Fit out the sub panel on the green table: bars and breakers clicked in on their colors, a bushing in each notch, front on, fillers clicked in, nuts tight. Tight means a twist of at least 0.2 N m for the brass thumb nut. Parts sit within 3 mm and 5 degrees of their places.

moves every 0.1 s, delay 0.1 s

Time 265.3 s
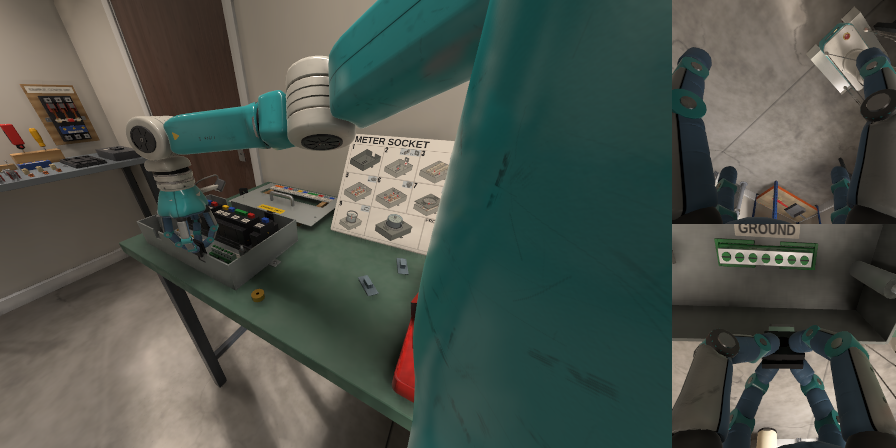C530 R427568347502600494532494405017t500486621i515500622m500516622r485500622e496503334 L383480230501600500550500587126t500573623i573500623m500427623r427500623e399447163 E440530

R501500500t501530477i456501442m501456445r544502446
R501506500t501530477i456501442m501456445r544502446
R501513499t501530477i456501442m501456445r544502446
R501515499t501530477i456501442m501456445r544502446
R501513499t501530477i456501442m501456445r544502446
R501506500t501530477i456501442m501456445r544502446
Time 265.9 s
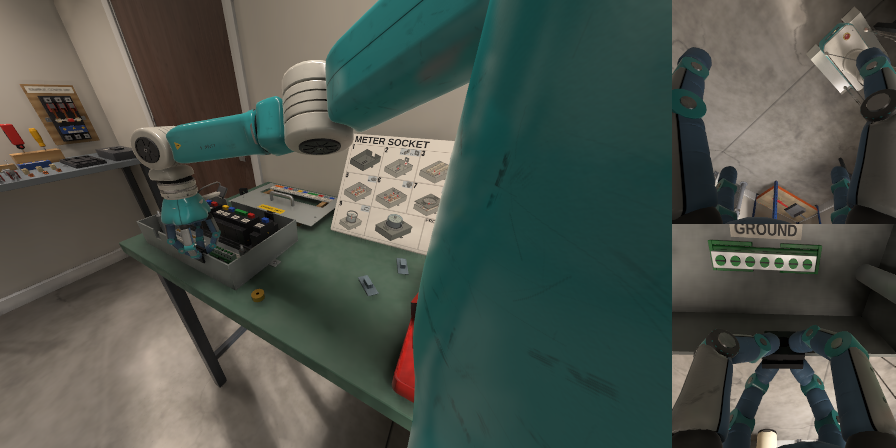C530 R427574347502600494532494405017t500486621i515500622m500516622r485500622e494505331 L383480230501600500550500587126t500573623i573500623m500427623r427500623e399447163 E440530

R501501500i456502442m501456444r544502447
Rt501529477i456502441m501456444r544502446
Rt501529477i456502441m501456444r544502446
Rt500522486i461501463m501462465r538502466
Rt500507497i485501492m501486493r514501493
Rt500499500i501500500m500501500r499500500
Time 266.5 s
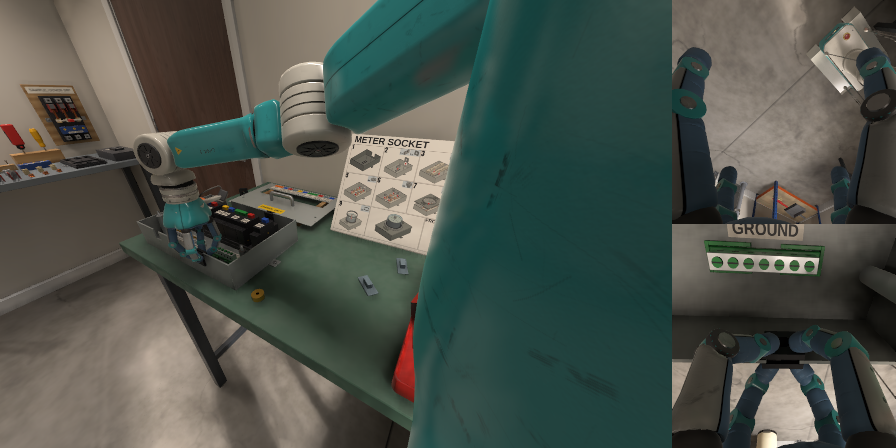C530 R427575348501600494532494405018t500485621i515500622m500516622r485500622e494504331 L383480230501600500550500587126t500573623i573500623m500427623r427500623e398447163 E440530

Rt500498500i502500500m500502500r498500500
Rt500497500i504500500m500504500r497500500
Rt500497500i504500500m500503500r497500500
Rm500503500
Rt500498500r498500500
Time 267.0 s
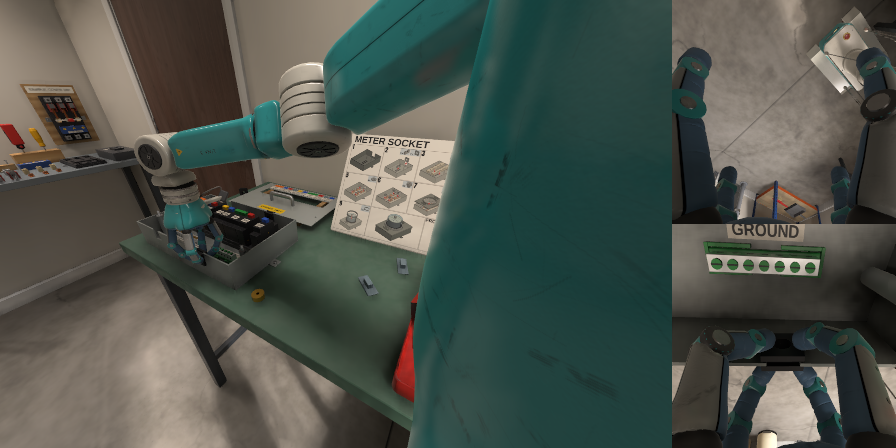C530 R427575348502600494532494405026t500481622i519500622m500521622r481500622e494505331 L383480230501600500550500587126t500573623i573500623m500427623r427500623e399447163 E440530

Rm500501500
Ri503500500r497500500
R501495499t500498501i503500501m500501501
R501484499t500497501i503500501m500502501r497500501
R501472500i502500501
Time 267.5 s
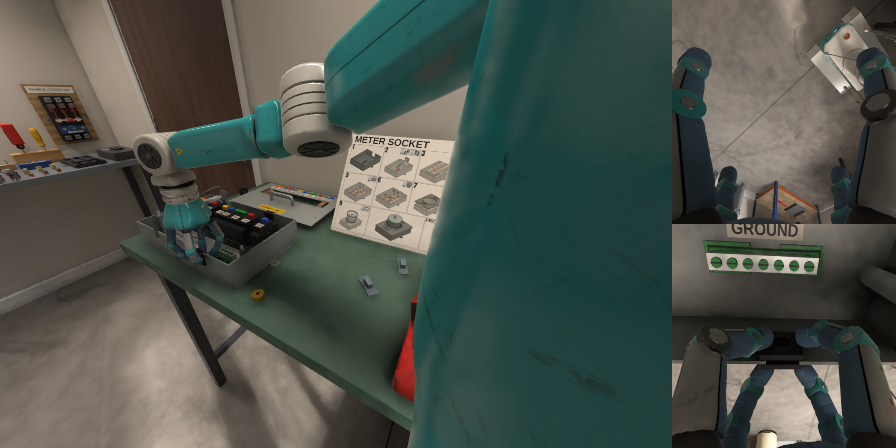C530 R427573347502600494532494405030t500478622i522500623m500522623r478500622e495504332 L383480230501600500550500587126t500573623i573500623m500427623r427500623e399447163 E440530

R501464500t500498501r498500501
R501466500i501500500
R500479500i501500500m500501500r499500500
R500492500
R501498499
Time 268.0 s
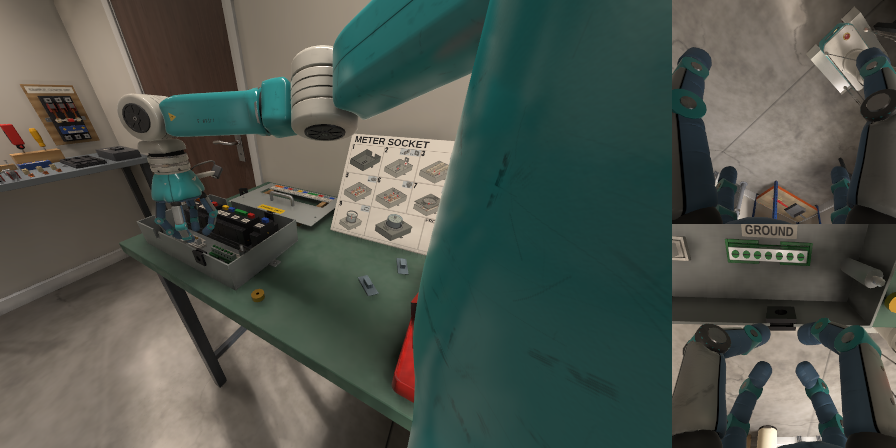C530 R427561348502600494532494405034t500476623i524500623m500524623r476500623e497500337 L383480230501600500550500587126t500573623i573500623m500427623r427500623e399447163 E440530

hold
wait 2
B497500500
B491500500
B486500500
B481500500
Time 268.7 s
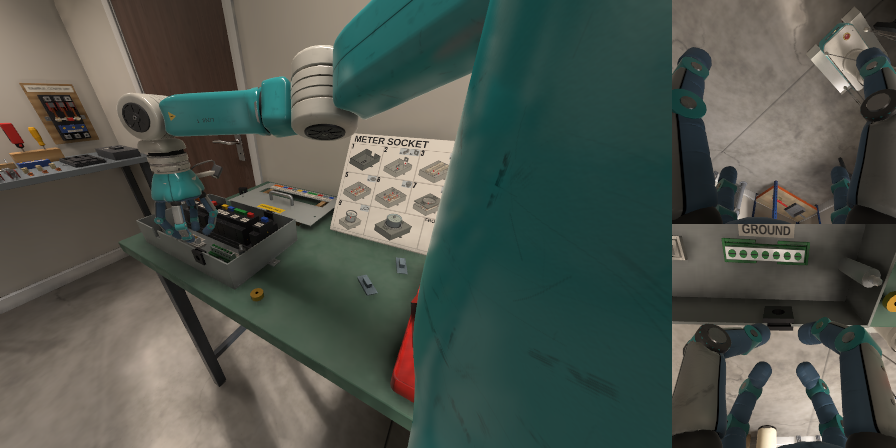C530 R427561347502600494532494405034t500476623i524500623m500524623r476500623e498500336 L383480230501600499550500587126t500573623i573500623m500427623r427500623e400447162 E440530

B475500500
B469500500
B463500499
B458500499
B454500499
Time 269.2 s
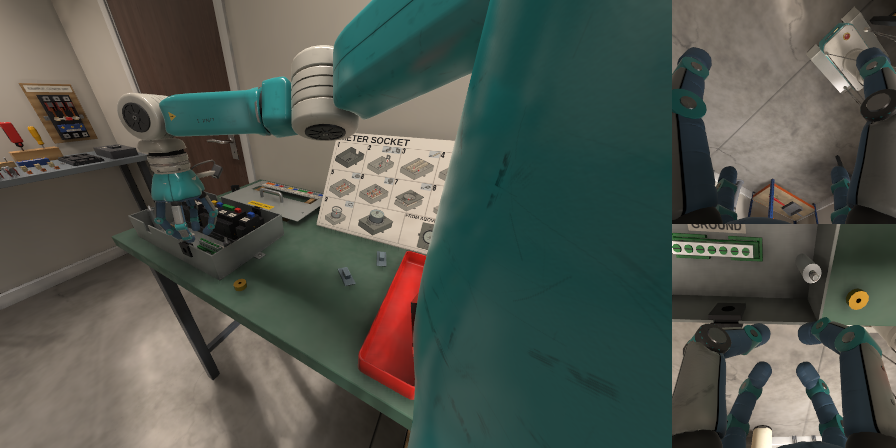C530 R427561347502600494532494405034t500476623i524500623m500524623r476500623e499500335 L383480230501600500550500587126t500573623i573500623m500427623r427500623e401447161 E440530

B450500499
B446500499
B441500499
B437501500
B435501500
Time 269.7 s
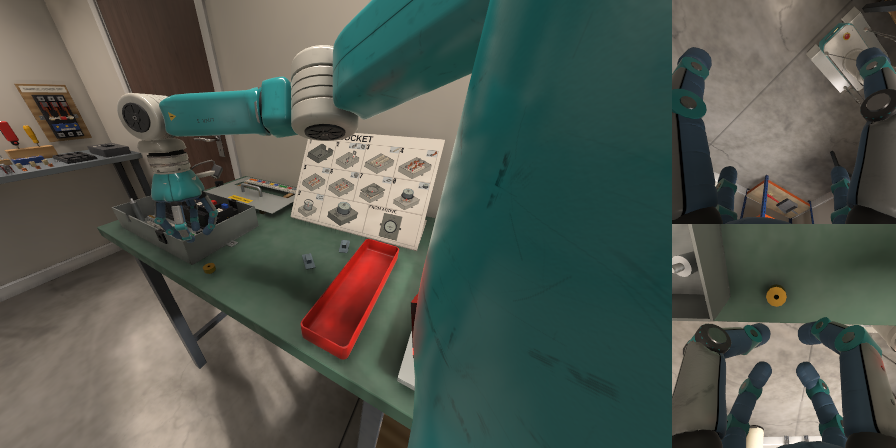C530 R427561347502600494532494405034t500476623i524500623m500524623r476500623e500500335 L383480230501600499550500587126t500573623i573500623m500427623r427500623e402447161 E440530

B432500500
B430500501
B428500501
B426500501
B426500501
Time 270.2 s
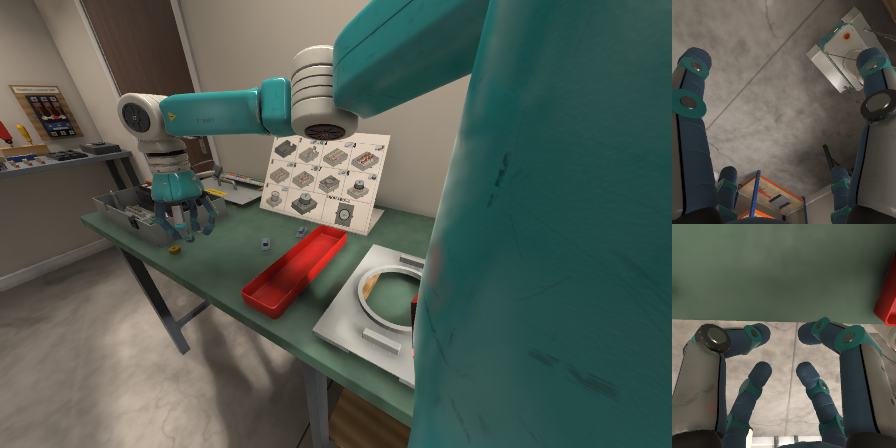C530 R427561347502600494532494405034t500476623i524500623m500524623r476500623e501500335 L383480230501600500550500587126t500573623i573500623m500427623r427500623e402447161 E440530

B425500502
B425500502
B425500502
B427500501
B428500501
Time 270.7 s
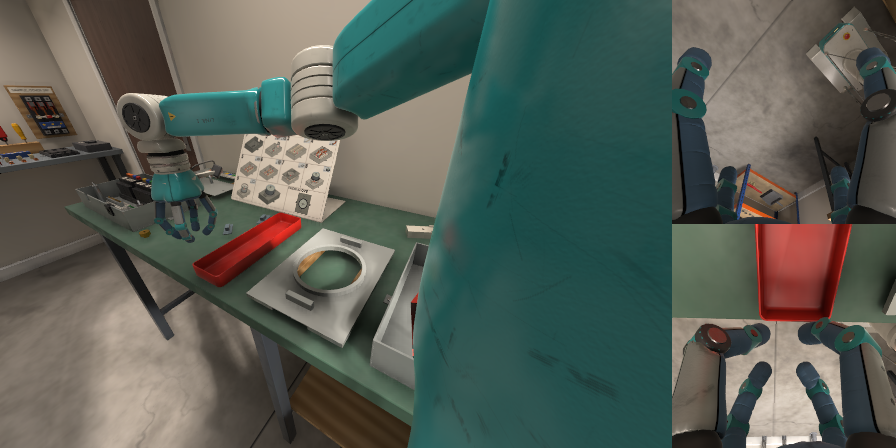C530 R427561347502600494532494405034t500476623i524500623m500524623r476500623e500500335 L383480230501600500550500587126t500573623i573500623m500427623r427500623e402447161 E440530

B430500501
B432500502
B434500502
B437500501
B441500501
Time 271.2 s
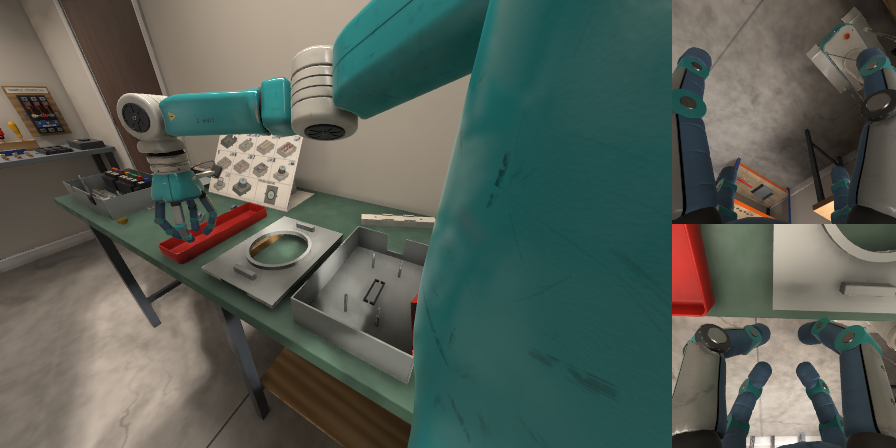C530 R427561347502600494532494405034t500476623i524500623m500524623r476500623e500500335 L383480230501600500550500587126t500573623i573500623m500427623r427500623e401447161 E440530

B446500501
B450500501
B453500501
B458500500
B463500500
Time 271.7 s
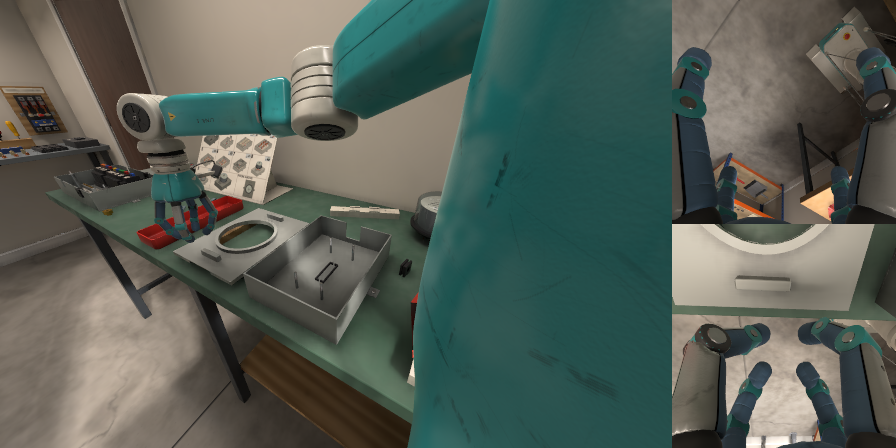C530 R427561347502600494532494405034t500476623i524500623m500524623r476500623e499500336 L383480230501600500550500587126t500573623i573500623m500427623r427500623e400447162 E440530

B468500500
B474500500
B480500500
B486500500
B491500500
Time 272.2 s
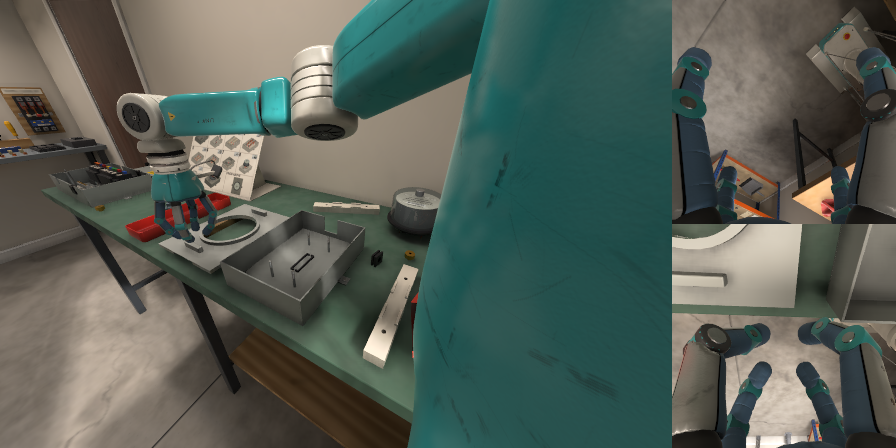C530 R427560347501600494532494405034t500476623i524500623m500524623r476500623e497500337 L383480230501600500550500587126t500573623i573500623m500427623r427500623e399447163 E440530

hold
hold
hold
hold
hold
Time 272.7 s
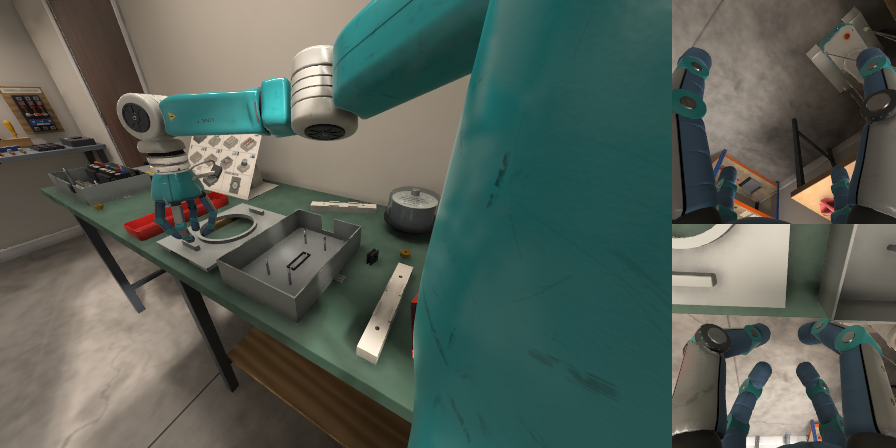C530 R427561347502600494532494405034t500476623i524500623m500524623r476500623e497500337 L383480230501600500550500587126t500573623i573500623m500427623r427500623e399447163 E440530

R516498501501501501500t500498500i501500500m500501500r499500500
R532498504502503502500
R547499507503504503500t500499500
R554498506503504503500i501500500
R556498506503504503500
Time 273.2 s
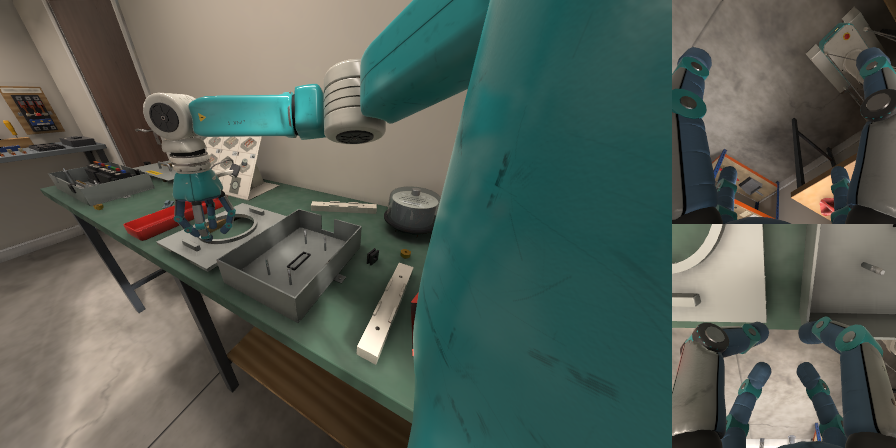C530 R441561349498600498528499404036t500475623i524500623m500525623r475500623e518503347 L383480230501600500550500587126t500573623i573500623m500427623r427500623e398447163 E440530

R556498506503504503500
R556499506503504503500
R556498506504504504500
R556498506504504504500
R556499505503504503500
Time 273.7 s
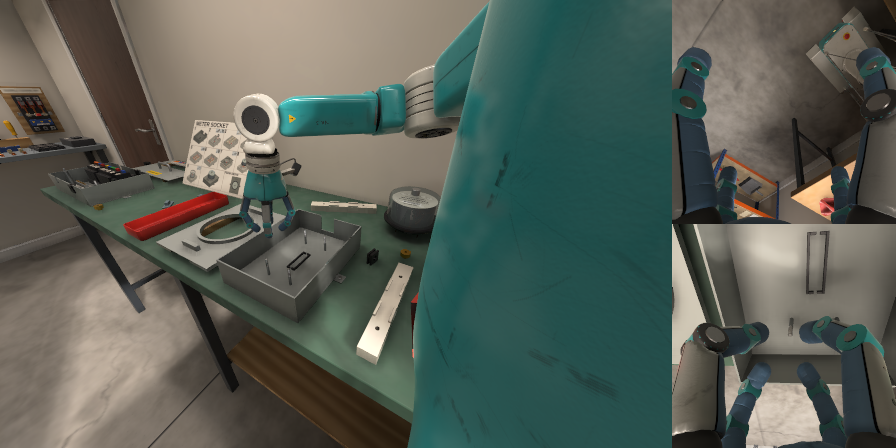C530 R471560353492600505520507402036t500475623i525500623m500525623r475500623e551499354 L383480230501600500550500587126t500573623i573500623m500427623r427500623e398447163 E440530

R556499506502504503500
R556499507503505504500
R556499507503505504500
R556499506503504504500
R556499506503504504500
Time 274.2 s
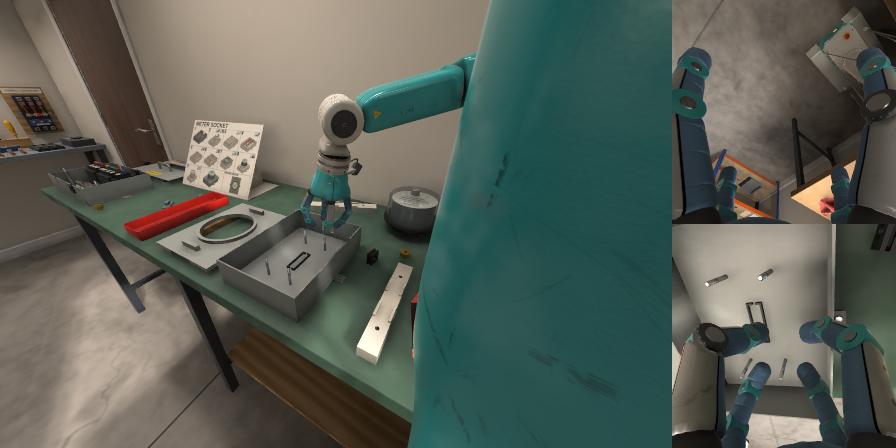C530 R501560357485598512511514402036t500475623i525500623m500525623r475500623e579480351 L383480230501600500550500587126t500573623i573500623m500427623r427500623e398447163 E440530

R554502506503504503500
R544514504502503503500
R532527503501502502500
R518531503
R507526501
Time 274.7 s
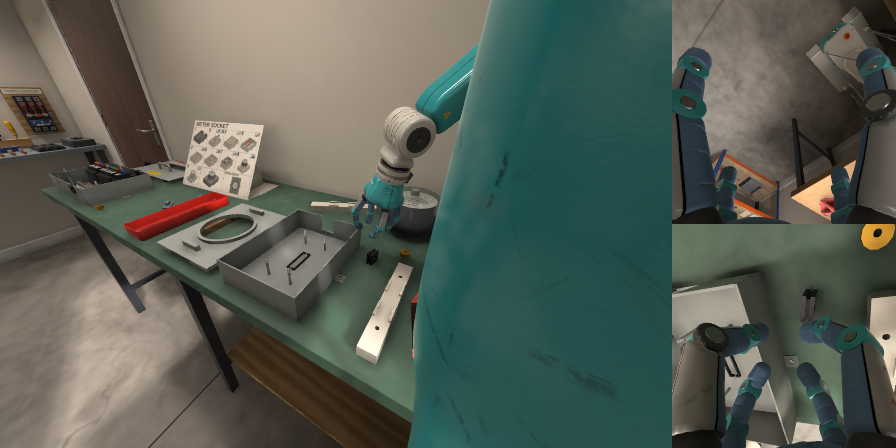C530 R524568360481597517505518402036t500475623i525500623m500525623r475500623e587468347 L383480230501600500550500587126t500573623i573500623m500427623r427500623e398447163 E440530

R501515499
hold
hold
hold
R501510501496501496500
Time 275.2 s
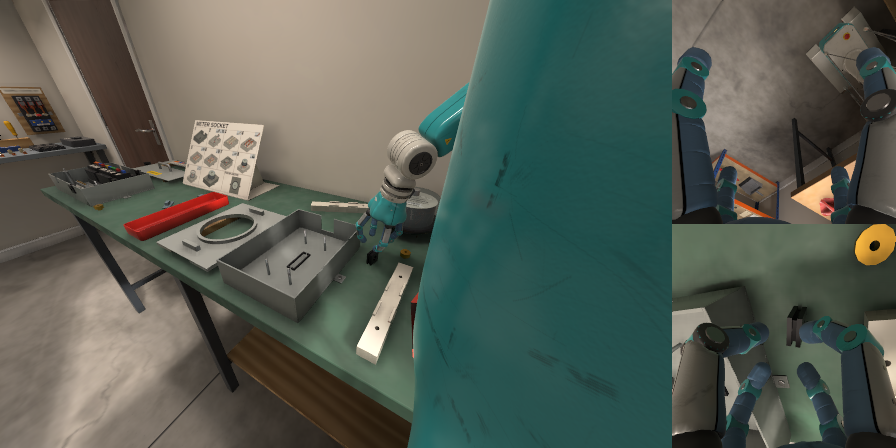C530 R525574360481597517505518402036t500475623i525500623m500525623r475500623e588473347 L383480230501600500550500587126t500573623i573500623m500427623r427500623e398447163 E440530

R501520502492501492500
R500523501494500493500
R500519499498500497500
R501510498
R501502499
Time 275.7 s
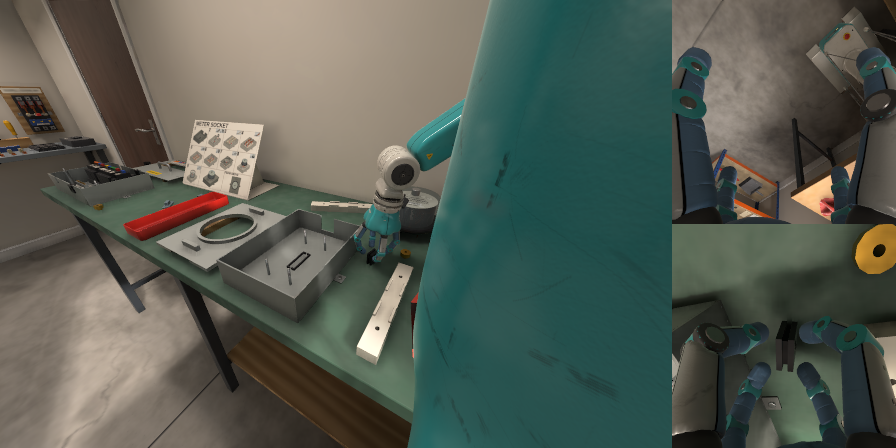C530 R525584360490599509505510401036t500475623i525500623m500525623r475500623e586485347 L383480230501600500550500587126t500573623i573500623m500427623r427500623e399447163 E440530

hold
hold
Rt500504500i496500500m500496500r505500500
Rt500505500i495500500
Rt500505500m500496500r505500500
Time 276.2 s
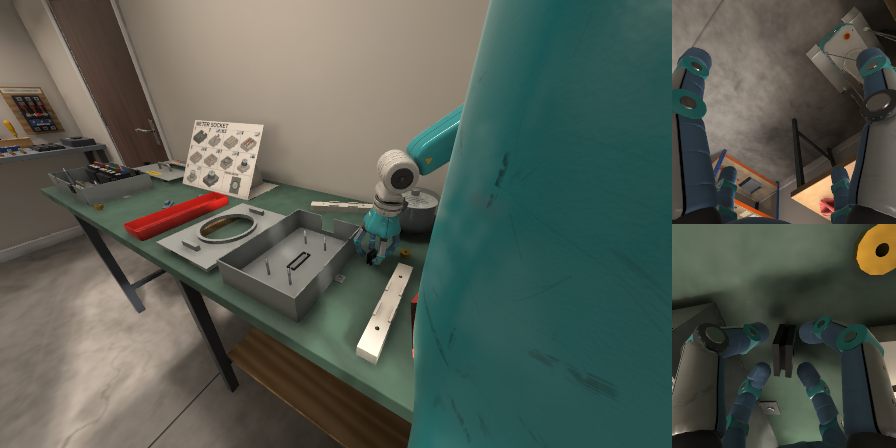C530 R525584360490599510505510401033t500477623i524500623m500524623r477500623e586485347 L383480230501600500550500587126t500573623i573500623m500427623r427500623e398447163 E440530

Rt500505500i495500500m500495500r506500500
Rt500505500i495500500m500495500r506500500
Rt500505500i495500500r506500500
Rt500501500i499500500m500495500r506500500
Rt500516491i476500487m500477487r524500486
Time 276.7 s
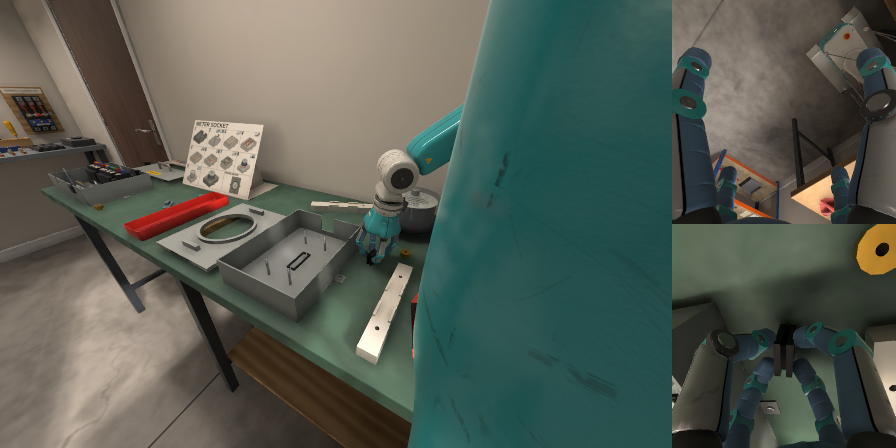C530 R525584360490599510505510401022t500483624i519500624m500519624r483500624e586485347 L383480230501600500550500587126t500573623i573500623m500427623r427500623e398447163 E440530

Rt500530477i459500464m500460465r540500463
Rt500537463i454500443m500455443r545500440
R500497500t500535466m500455444r544500443
R500484500t500533468i455500444r543500444
R501468500t500532470i455500445
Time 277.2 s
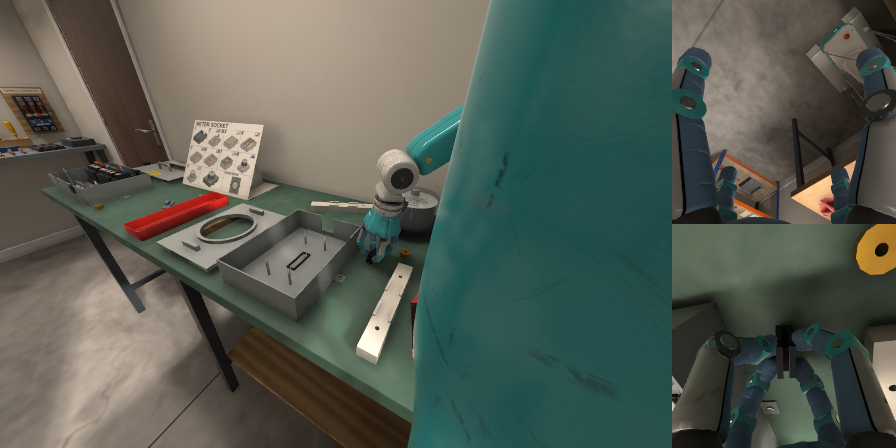C530 R525583360490599509505510401016t500488620i516500622m500517623r486500623e586483347 L383480230501600500550500587126t500573623i573500623m500427623r427500623e398447163 E440530

R500455499
R497449498500498500500
R484452496500490500500
R469461492500481500500
R457477490500473500500
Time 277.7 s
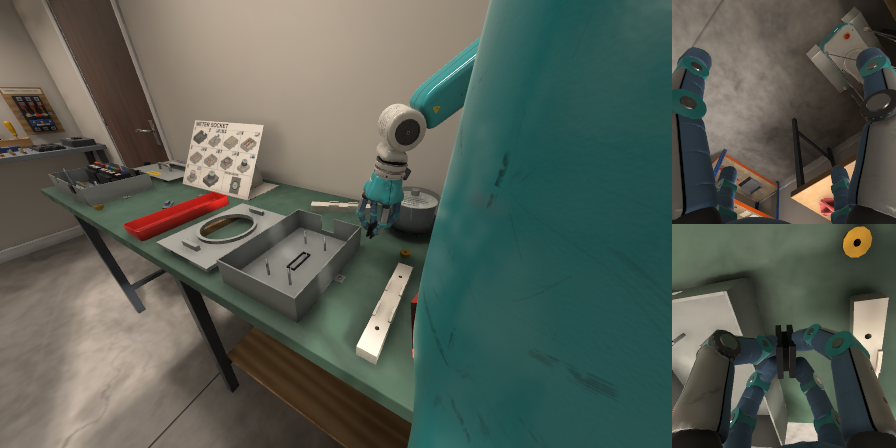C530 R520560359489599509515511402016t500488620i516500622m500517623r486500622e583463349 L383480230501600500550500587126t500573623i573500623m500427623r427500623e398447163 E440530

R450491489500468500500
R447498488500466500500
R446498487500466500500
R445498486500467500500
R446498487500467501500
